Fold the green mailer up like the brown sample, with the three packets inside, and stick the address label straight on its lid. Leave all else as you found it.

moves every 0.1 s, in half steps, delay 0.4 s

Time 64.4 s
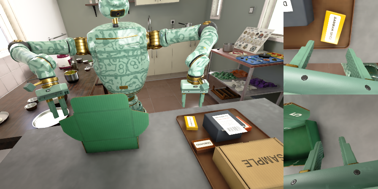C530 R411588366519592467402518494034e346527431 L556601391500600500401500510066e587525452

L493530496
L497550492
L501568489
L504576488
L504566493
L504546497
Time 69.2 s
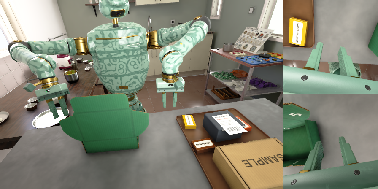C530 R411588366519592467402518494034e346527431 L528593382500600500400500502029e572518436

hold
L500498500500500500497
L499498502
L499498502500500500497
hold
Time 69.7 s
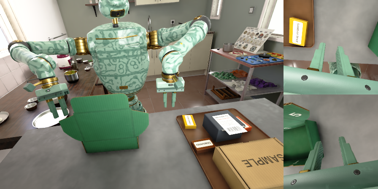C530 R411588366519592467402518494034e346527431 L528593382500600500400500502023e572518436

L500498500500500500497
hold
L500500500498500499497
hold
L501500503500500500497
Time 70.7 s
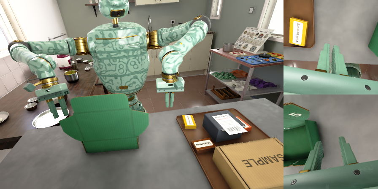C530 R411588366519592467402518494034e346527431 L528593382500600500400500502007e572518436

L572504531500504500540
L603510544500506500526
L610522548
L588538539501504498500
L555542525
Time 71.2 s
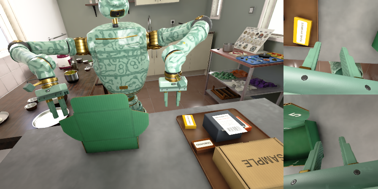C530 R411588366519592467402518494034e346527431 L533593384500600500400500503050e574518438

L523526512
hold
hold
hold
hold
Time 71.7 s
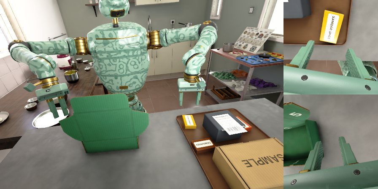C530 R411588366519592467402518494034e346527431 L554601394500600500400500507066e588525454

L495528482
L492556467500498500500
L495576469
L500578482e485530472
L504568493e489526481
L504550497e493522488
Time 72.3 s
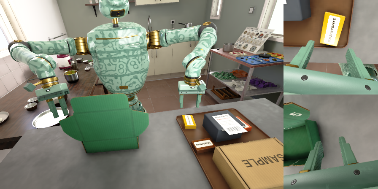C530 R411588366519592467402518494034e346527431 L553607390501600500400501506066e586528450

L503530499e496514494
L501516503
L499506502
hold
L500500500
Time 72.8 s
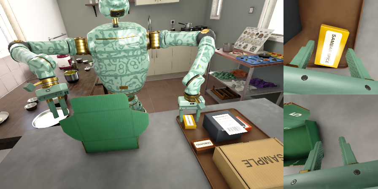C530 R411588366519592467402518494034e346527431 L554622388500600500400500506066e583534445

L500498500500500500497
hold
L500498500500500500497
hold
L501500503500500500497
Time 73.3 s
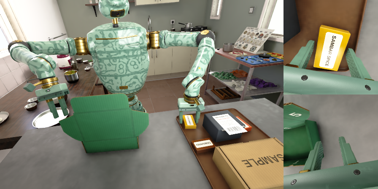C530 R411588366519592467402518494034e346527431 L554623388500600500400500506062e583535445

hold
L499500502500500500497
L500498500
L500498500500500500497
hold
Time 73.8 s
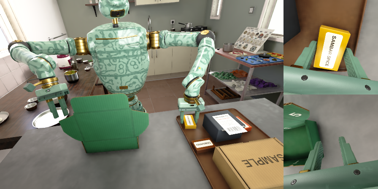C530 R411588366519592467402518494034e346527431 L554623388500600500400500506056e583535445

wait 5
L499498502
hold
hold
L496464503
L494426504
L491392505
L489380504
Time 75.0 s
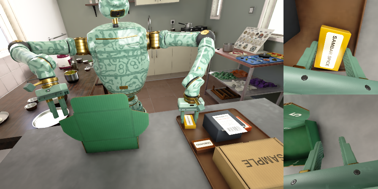C530 R411588366519592467402518494034e346527431 L554623388500600500400500506052e583535445

L477398497
Re500500500 L457428492502498501500e480458486
L422458482502496501500e458462459
L391476473500494500500
L375488469500492500500
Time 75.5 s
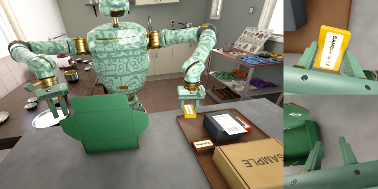C530 R411588366519592467402518494034e346527431 L552604388500600500400501506052e585526449

L370492469499490502500
L371496472499490502500
L371498472499492502500
L371500472
L371502472499498502500
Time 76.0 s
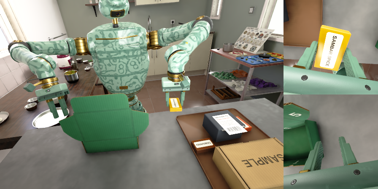C530 R411588366519592467402518494034e346528431 L531593383501600500400501501052e573518438

L370504474499498502500e387508458
L371506476e384514465
L371508476499498502500e381520475
L371512476
L372514475
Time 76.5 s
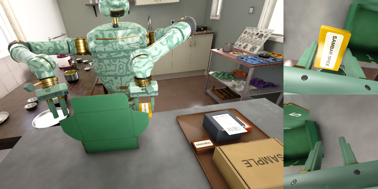C530 R411588366519592467402518494034e346528431 L498593375501600500400501495052e548517422

L379522478e376574499
L408536483e399580506
L444546488
L474532494
L495512497
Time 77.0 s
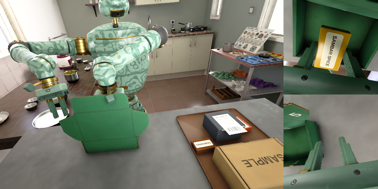C530 R411588366519592467402518494034e346528431 L464596368500600501400500494052e515524416

hold
L503500499
hold
hold
hold
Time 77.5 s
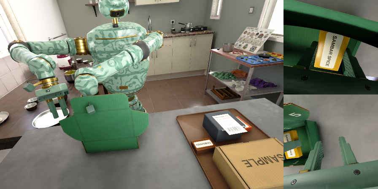C530 R411588366519592467402518494034e346527431 L449603366500600500400500494052e499537418

hold
hold
L503498499
hold
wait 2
L499522502
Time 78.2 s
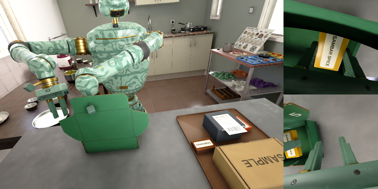C530 R411588366519592467402518494034e346527431 L450603366500600500400500494052e499537418

L499550502
L498578499
L500588500500498500500
L499570502
L499542502500500500511
L500516500
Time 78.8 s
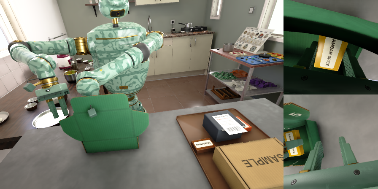C530 R411588366519592467402518494034e346527431 L450608366500600500400500494052e498540418

hold
hold
hold
L500470500
L502436501
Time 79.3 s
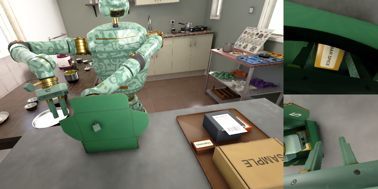C530 R411588366519592467402518494034e346527431 L450623366500600500400500494063e492551421

L507400504e542426478
L519386507
L555402516
L594432526
L620458533
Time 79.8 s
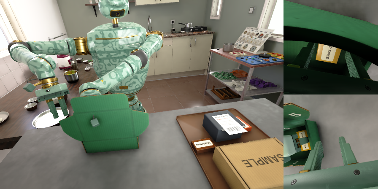C530 R411588366519592467402518494034e346528431 L450612365500600500400500494063e498542418

L628476534e640456509
L631486533e631464520
L632490532
L633494530501500498500
L634498526
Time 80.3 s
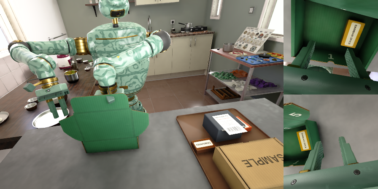C530 R411588366519592467402518494034e346528431 L470596371500600499400500494063e522527415

L636500523498498499500
L636500518496496500500
L637500516493494501500
L635500515491492500500
L636500514489492499500
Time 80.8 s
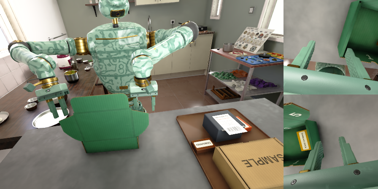C530 R411588366519592467402518494034e346528431 L504594378500600499400500494063e554522424

L635500511487490498500
L635498511487490500500
L634498513488490501500
L634500513489492499500e543518575
L634502513489492499500
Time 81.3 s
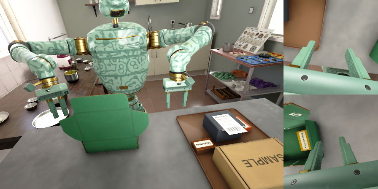C530 R411588366519592467402518494034e346528431 L542594382499599489401498487063e584526446

L633506515491494500500
L631516515492494498500
L630522513492494498500
L624526515494494499500
L605524514494496499500
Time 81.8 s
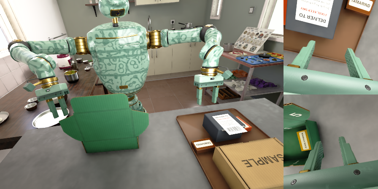C530 R411588366519592467402518494034e346527431 L574594385499598480402495480063e594531463

L578520509494496499500
L543512503
hold
L500498500
hold
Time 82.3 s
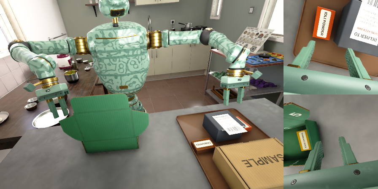C530 R411588366519592467402518494034e346527431 L606601389500596474403493476063e598536474

hold
hold
L497498501
hold
hold
hold
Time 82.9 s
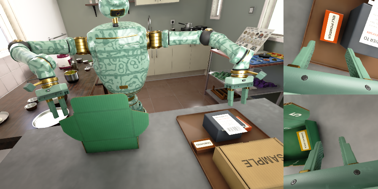C530 R411588366519592467402518494034e346527431 L608601389500596473403493476063e598537474

L514528462499504502500
L527558428500506504500e468512406
L520578436e467520410
L506578470498502499500
L498564495
L497548501
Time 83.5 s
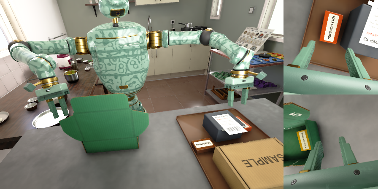C530 R411588367519592466402518494034e346527431 L609603386499596473403493477063e597537471

L498530499
L498518499500500500497
L499506502500500500496
hold
L499498502500500500497
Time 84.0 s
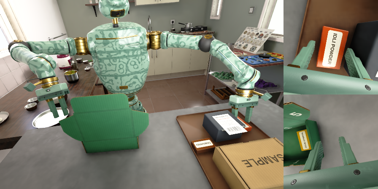C530 R411588366519592466402518494034e346527431 L611620378497596473403492479063e591543457

hold
L500500500500500500497
hold
L500498500500500500497
hold
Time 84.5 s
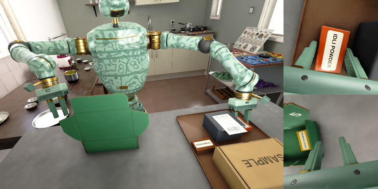C530 R411588366519592467402518494034e346528431 L611623378497596473403492479056e591544457

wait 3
L505466503
L510430503
L512394504
L504382504
L483398503e508460520
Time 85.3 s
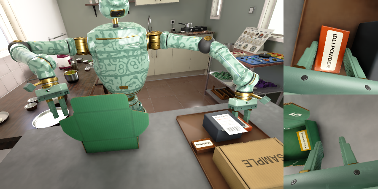C530 R411588366519592467402518494034e346528431 L611623377497596473403492479051e591544457

L453430499e505468516
L412460497501504498500e505478513
L381480497e503486508
L365490498501506498500e498486499
L361492496501506498500
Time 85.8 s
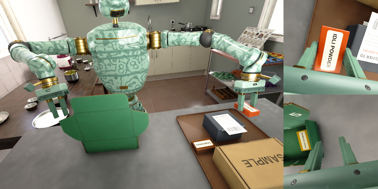C530 R411588366519592467402518494034e346527431 L610598378498596473403492479051e594534463

L360496498501506498500
L360498498501506498500
L360496498501506498500
L360496498501506498500e467476446
L360498498e456474436
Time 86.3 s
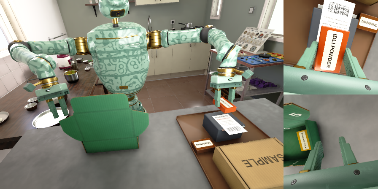C530 R411588366519592467402518494034e346527431 L579593377499596473402494483051e593530461

L360498498500504500500e447474431
L361498496501506498500e439476430
L362498494501506498500e425478425
L360498493500506500500e416478427
L363498493500504500500
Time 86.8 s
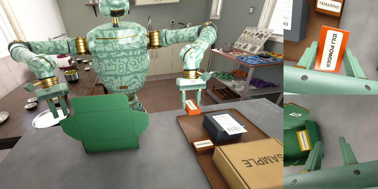C530 R411588366519592467402518494034e346527431 L546593376500596474401497487051e586526450

L365504489501504498500
L364510486
L366520483500504500500
L373528482
L402540485
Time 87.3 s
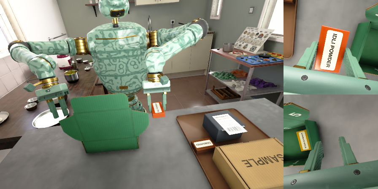C530 R411589366519592467402518494034e346528431 L510593374501597474400499491051e565520430

L436546489
L472532493
hold
hold
hold
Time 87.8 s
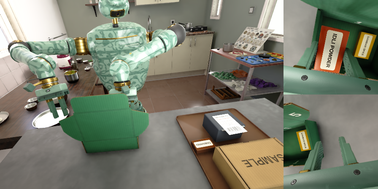C530 R411588366519592467402518494034e346527431 L478599370502597475400501493051e537523417

hold
hold
hold
L502498501
hold
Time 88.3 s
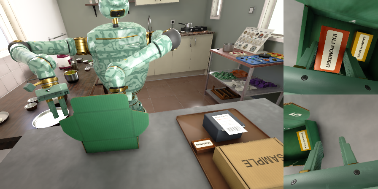C530 R411588366519592467402518494034e346528431 L474603369502597474400500493051e533527416

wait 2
L502522501
L502548501
L502576501
L500586500
L499570502
L499542502500502500511
L501518503
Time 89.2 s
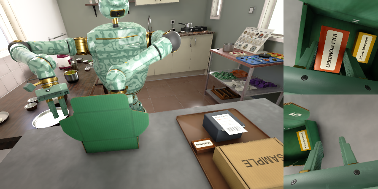C530 R411588366519592467402518494034e346528431 L474608369502597474400500494051e533530416

hold
hold
L500498500
hold
hold
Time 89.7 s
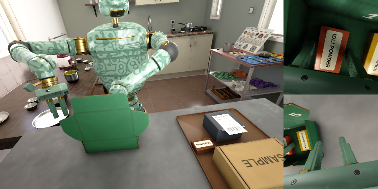C530 R411588366519592467402518494034e346527431 L474623369502597475400500494062e531540415

hold
L499468502
L501436503e508452502
L507402504
L519386507503500499500
L551398523517500502500
L586426538532500503500
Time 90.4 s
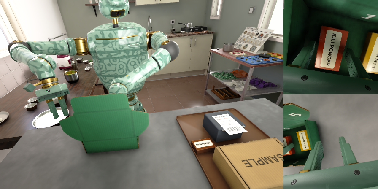C530 R411589366519592467402518494034e346528431 L474619369501597474400500494062e531538415

L614456536537500503500
L625476522531506500500
L629490497520528496500
L627496473507552495500
L615498461498570495500
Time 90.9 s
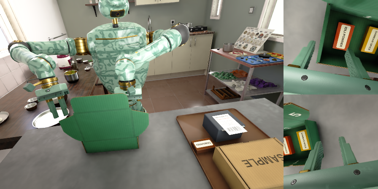C530 R411588366519592467402518494034e346528431 L487596374500599488400500494062e543523419

L604498457496580494500
L597500457496584494500
L596500456496584494500
L603502455495582493500
L611506452495580493500e513524509
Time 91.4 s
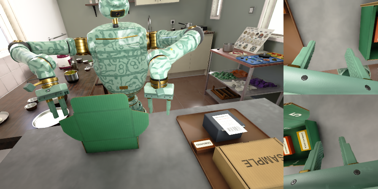C530 R411588366519592467402518494034e346528431 L518594370501600498406502534062e562527426

L617518453496574496500
L614530454496568496500
L595536462496554496500
L570530472496538496500
L538516486497520496500
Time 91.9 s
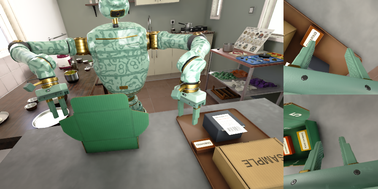C530 R411588366519592467402518494034e346528431 L545594358502600494454506588062e568535429

hold
hold
hold
hold
hold
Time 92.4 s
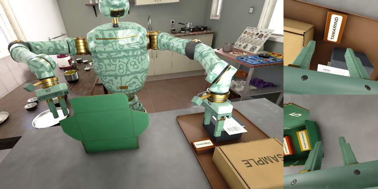C530 R411588366519592467402518494034e346527431 L564601350501600492488508599062e565542427

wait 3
L479526498500496500503
L460556496500492500500
L464578496500492500500
L484578496
L497564501
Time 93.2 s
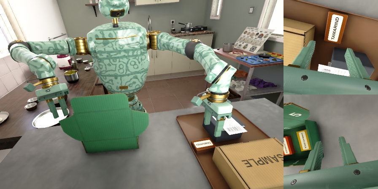C530 R411588366519592467402518494034e346527431 L563601350501600491488509599063e564543427

L501546503
L502528501
L500516500
L500506500
hold
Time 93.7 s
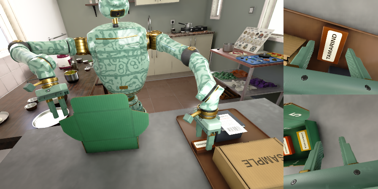C530 R411588366519592467402518494034e346527431 L557619350502600492484508598065e560551425

hold
L502498501500500500497
L500498500500500500496
L499498502500500500497
hold
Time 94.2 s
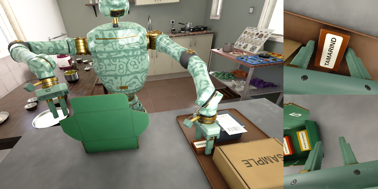C530 R411588366519592467402518494034e346527431 L558623349501600491484509598065e558553425

L502498501500500500497
hold
L499498502500500500497
L499500502
L500500500500500500497
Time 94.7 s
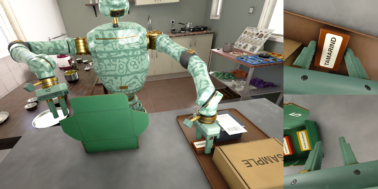C530 R411588366519592467402518494034e346527431 L558623350502600491484509598059e558553425

hold
hold
hold
L497466501
L493430501e522458504
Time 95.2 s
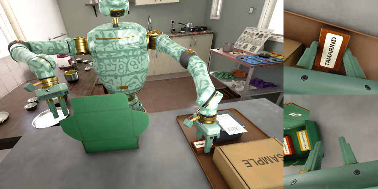C530 R411588366519592467402518494034e346527431 L558623349502600492484509598051e558553425

L494392499e523440507
L490378502e517438506
L477394511500494500500e517446506
L458428522501484503500
L430458537503460504500
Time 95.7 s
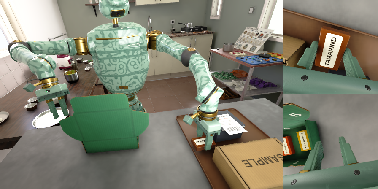C530 R411589366519592467402518494034e346528431 L557616349502600491484509598051e560549425

L406476550504438504500
L402488554504424506500
L412494552504418506500
L415496550505414507500e490468497
L413496546505414507500e478464489
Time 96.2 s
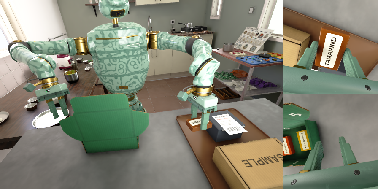C530 R411588366519592467402518494034e346527431 L548595353502600492470508595051e565537428

L399496546504418506500e468464484
L386498542504424506500e452466476
L373498531504442504500
L364500518503462504500
L362502503503474504500
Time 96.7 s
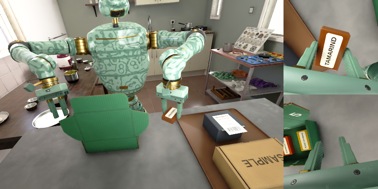C530 R411588366519592467402518494034e346528431 L525593366502600496414504551051e564529428

L363504493501480503500
L362508485501482503500
L364510482501486503500
L365516480499490502500
L372522479499494502500
